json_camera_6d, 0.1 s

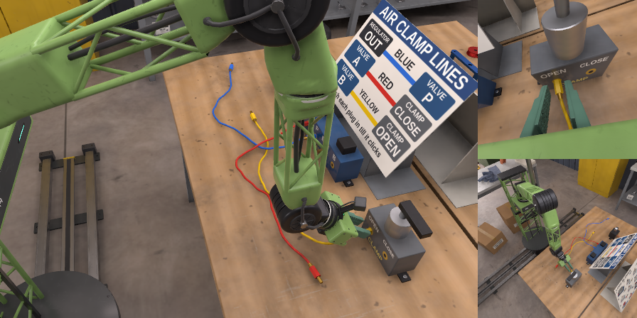R 298 165 978, 76 30 58, 23 71 -66, 26. Base. Camera 886, 0 -68 -73
{"arm": {"position": [0.298, 0.165, 0.978], "rotation": [0.611, -0.634, -0.475, 0.225, 0.714, -0.663], "gripper": 0.026}, "base": [0.000, 0.000, 0.000]}

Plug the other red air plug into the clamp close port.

{"arm": {"position": [0.279, 0.162, 0.959], "rotation": [0.624, -0.563, -0.541, 0.070, 0.731, -0.679], "gripper": 0.023}, "base": [0.000, 0.000, 0.000]}
